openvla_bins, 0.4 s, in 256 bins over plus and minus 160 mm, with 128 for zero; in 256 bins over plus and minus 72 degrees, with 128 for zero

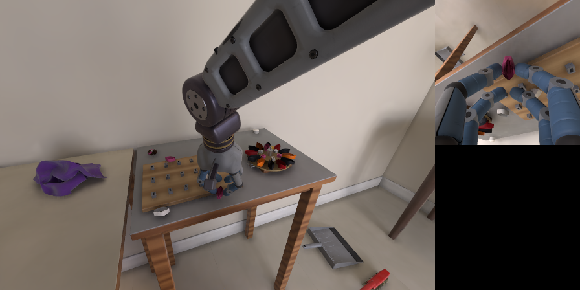R 11 99 448, 6 70 71, -98 -10 18, 14, tips 19 -13 147, 18 17 147, -18 11 146, -18 -10 146. Base. Head -19 28. Camera 344, 0 -88 -47

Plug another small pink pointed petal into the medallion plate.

193 78 155 128 189 160 0 128 140 121 128 111 119 128 111 119 128 145 118 128 128 128 128 128
